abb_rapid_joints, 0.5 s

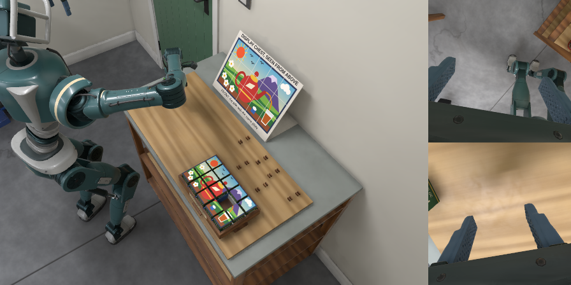R joints 108 55 -120 103 -83 74 63, 453 -286 907, -1 0 -100, -33 -95 1, 64. L joints -19 129 24 101 126 -83 24, 414 358 1104, 0 0 -100, 0 -100 0, 110. Torso joints 375. Base. Camera -322 -1051 2011, 48 35 -81, 59 -81 0
T_ROB_R: MoveAbsJ [107.8,54.9,-119.7,103.1,-82.8,73.9,63.5], vmax, fine, tool0;
T_ROB_R: g_MoveTo 63.9;
T_ROB_L: MoveAbsJ [-19.1,129.0,24.2,101.1,126.0,-83.5,24.0], vmax, fine, tool0;
T_ROB_L: g_MoveTo 110.0;
Set_torso [375.1];
Set_base [0.0,0.0,0.0];

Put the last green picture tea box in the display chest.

T_ROB_R: MoveAbsJ [100.2,31.9,-114.2,83.4,-78.9,72.8,66.6], vmax, fine, tool0;
Set_base [0.0,-0.2,0.0];
